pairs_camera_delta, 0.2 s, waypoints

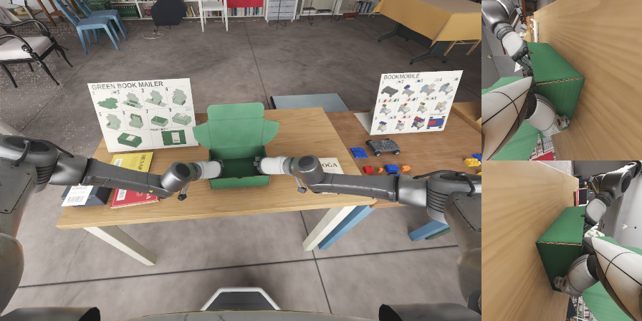R 103 15 830, -7 -17 98, -100 4 -7, 5, tips 17 40 133, 25 61 135, 6 62 134, -11 62 131. L -124 29 829, -14 -17 98, -99 3 -14, 3, tips 17 -39 133, 20 -59 134, 5 -59 133, -11 -58 130. Base. Head 0 50. Camera 680, 0 -64 -77

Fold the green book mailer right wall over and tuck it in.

R: position x=+0 y=+5 z=+9 rotation rx=+0.5 ry=+0.2 rz=+0.2 grip=-5 thumb thumb_x=-5 thumb_y=+10 thumb_z=-3 index index_x=+0 index_y=-3 index_z=-1 middle middle_x=+0 middle_y=-2 middle_z=-1 ring ring_x=+0 ring_y=-3 ring_z=-1 | L: position x=+0 y=+4 z=+4 rotation rx=+0.2 ry=+0.7 rz=+0.1 grip=-3 thumb thumb_x=-4 thumb_y=-36 thumb_z=-18 index index_x=+1 index_y=+19 index_z=-9 middle middle_x=+1 middle_y=+7 middle_z=-4 ring ring_x=+0 ring_y=+2 ring_z=-1 | head pan=-0.1 tilt=+0.0
